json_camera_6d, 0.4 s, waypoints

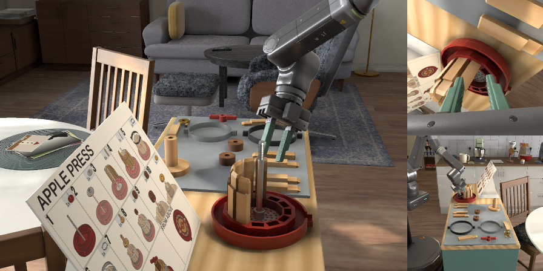R 153 40 1130, -31 93 -20, 87 36 33, 33. Base. Camera 561, -1 -93 -36
{"arm": {"position": [0.153, 0.040, 1.130], "rotation": [-0.378, 0.076, 0.923, 0.872, 0.362, 0.328], "gripper": 0.033}, "base": [0.000, 0.000, 0.000]}

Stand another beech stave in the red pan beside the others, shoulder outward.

{"arm": {"position": [0.176, 0.046, 1.151], "rotation": [-0.584, -0.274, 0.764, 0.658, 0.391, 0.644], "gripper": 0.033}, "base": [0.000, 0.000, 0.000]}
